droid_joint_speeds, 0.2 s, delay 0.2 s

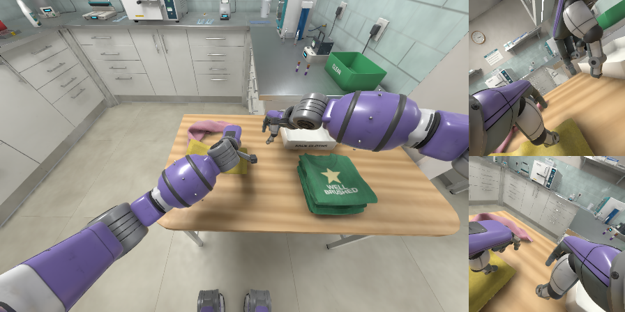R joints 103 46 -94 99 48 -46 64, 589 -122 896, 4 18 -98, 99 15 6, 28, tips 15 17 124, 15 76 126, 6 44 74, -10 40 66. L joints 58 15 -54 95 -12 -61 59, 594 -12 847, 40 -10 -91, -91 7 -41, 37, tips 15 -11 124, 15 -82 126, 6 -44 74, -10 -40 66. Torso joints 434. Base. Head 0 52. Camera 161 0 1310, 62 0 -78, 0 -100 0

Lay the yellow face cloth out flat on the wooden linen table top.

[0.00, 0.01, 0.00, 0.00, 0.00, 0.00, 0.00, 0.71, 0.000, 0.000, 0.000, 0.000, 0.000, 0.000, 0.000, 0.000, 0.000, 0.000, 0.000, 0.000, 0.14, 0.27, -0.07, 0.19, 0.54, 0.10, -0.33, 0.60, 0.000, 0.000, 0.000, 0.000, 0.000, 0.000, 0.000, 0.000, 0.000, 0.000, 0.000, 0.000, 0.000, 0.000, 0.000, 0.00, 0.00, 0.00]
